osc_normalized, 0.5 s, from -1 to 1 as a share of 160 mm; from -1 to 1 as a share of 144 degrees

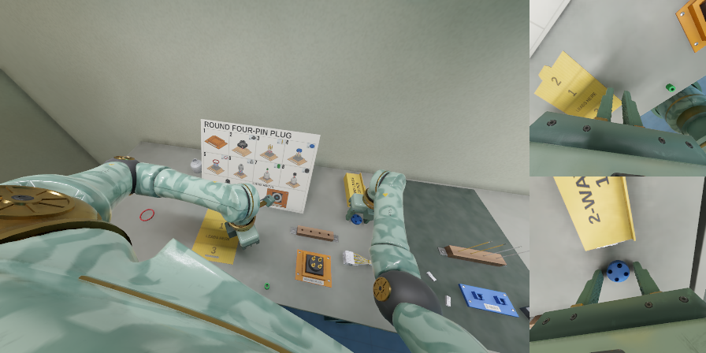R 544 -125 14, 0 0 -100, 29 -96 0, 54. L 266 181 87, 0 1 -100, -62 -79 0, 17. Base. Head 28 50. Camera 117 37 620, 56 30 -77, 47 -88 0

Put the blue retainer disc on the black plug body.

[-0.002, 0.000, 0.006, 0.000, 0.001, 0.002, 1.00, -0.002, 0.006, -0.001, 0.000, 0.000, 0.000, 0.70, 0.000, 0.000, 0.000, 0.000, 0.000]
